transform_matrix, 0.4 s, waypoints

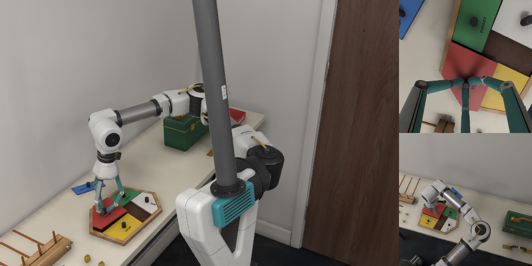R 519 62 844, 8 11 -99, -100 7 -7, 9, tips 0 -9 199, 10 6 199, -9 5 199. Base. Camera -560 722 1861, 60 -62 -51, -72 -69 0
matrix: -0.057 -0.995 0.080 0.519 -0.991 0.066 0.115 0.062 -0.119 -0.073 -0.990 0.844; gripper: 0.009; thumb: 0.000 -0.009 0.199; index: 0.010 0.006 0.199; middle: -0.009 0.005 0.199
base: 0.000 0.000 0.000

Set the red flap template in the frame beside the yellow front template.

matrix: -0.057 -0.996 0.075 0.519 -0.996 0.061 0.062 0.062 -0.067 -0.071 -0.995 0.836; gripper: 0.000; thumb: 0.000 0.002 0.195; index: -0.007 -0.004 0.192; middle: 0.006 -0.004 0.192
